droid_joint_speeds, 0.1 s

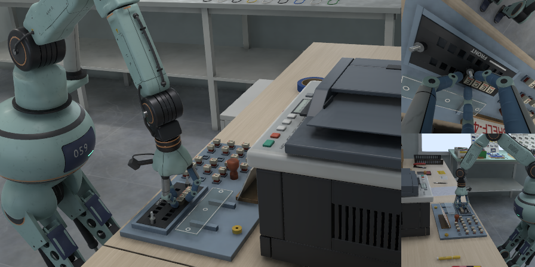R joints 18 41 104 16 30 -122, 445 -130 46, -1 10 -100, -1 100 10, 28, tips 0 -20 146, 19 11 146, -20 11 146. Torso joints 272. Base. Camera 1126 -1231 811, -44 80 -42, 89 44 -9

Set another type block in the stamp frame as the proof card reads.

[0.00, -0.02, 0.00, -0.01, 0.02, 0.01, 0.81, 0.000, 0.000, 0.000, 0.000, 0.000, 0.000, 0.000, 0.000, 0.000, 0.000, 0.000, 0.000, 0.00]
